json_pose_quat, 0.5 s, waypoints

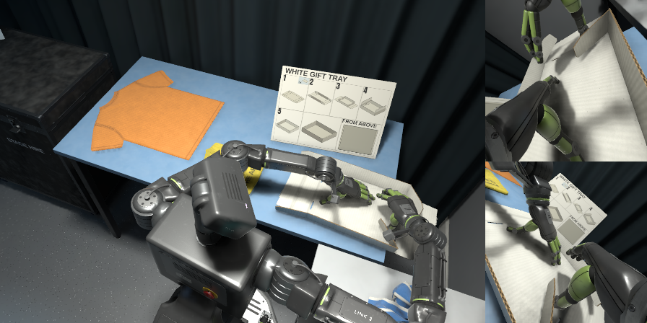R 455 -402 865, 30 21 -93, 76 54 37, 96, tips 16 -7 123, 21 106 124, 4 106 125, -12 107 122, -28 105 102. L 471 -274 794, 1 0 -100, -50 87 0, 96, tips 16 38 104, 22 -133 105, 1 -151 105, -13 -131 104, -31 -125 83. Base. Camera -324 -269 1892, 56 29 -78, 48 -88 1
{"right": {"position": [0.455, -0.402, 0.865], "rotation": [0.087, 0.450, 0.873, 0.166], "gripper": 0.096, "thumb": [0.016, -0.007, 0.123], "index": [0.021, 0.106, 0.124], "middle": [0.004, 0.106, 0.125], "ring": [-0.012, 0.107, 0.122], "little": [-0.028, 0.105, 0.102]}, "left": {"position": [0.471, -0.274, 0.794], "rotation": [0.005, -0.257, 0.966, 0.000], "gripper": 0.096, "thumb": [0.016, 0.038, 0.104], "index": [0.022, -0.133, 0.105], "middle": [0.001, -0.151, 0.105], "ring": [-0.013, -0.131, 0.104], "little": [-0.031, -0.125, 0.083]}, "base": [0.000, 0.000, 0.000]}

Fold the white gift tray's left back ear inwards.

{"right": {"position": [0.470, -0.412, 0.866], "rotation": [0.078, 0.418, 0.889, 0.168], "thumb": [0.015, -0.011, 0.123], "index": [0.021, 0.106, 0.125], "ring": [-0.012, 0.107, 0.121]}, "left": {"position": [0.476, -0.266, 0.804], "rotation": [0.004, -0.261, 0.965, 0.002], "thumb": [0.016, 0.037, 0.104], "index": [0.021, -0.132, 0.105], "middle": [0.001, -0.155, 0.100], "little": [-0.031, -0.125, 0.084]}}
